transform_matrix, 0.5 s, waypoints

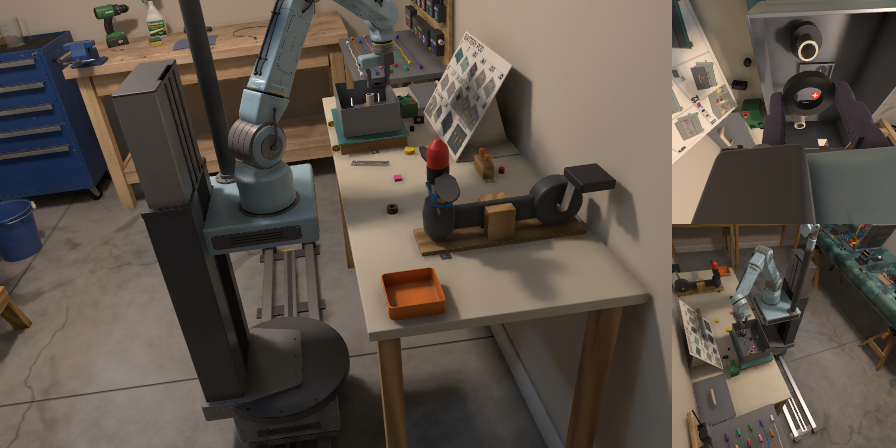R 442 346 1014, 0 0 -100, -98 -19 0, 46. Base. Camera 214 -1300 1539, 1 85 -52, 99 -8 -11
matrix: 0.185 -0.983 -0.001 0.442 -0.983 -0.185 -0.004 0.346 0.004 0.002 -1.000 1.014; gripper: 0.046
base: 0.000 0.000 0.000

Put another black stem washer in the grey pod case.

matrix: -0.133 -0.991 0.002 0.432 -0.991 0.133 -0.004 0.484 0.004 -0.002 -1.000 1.034; gripper: 0.036
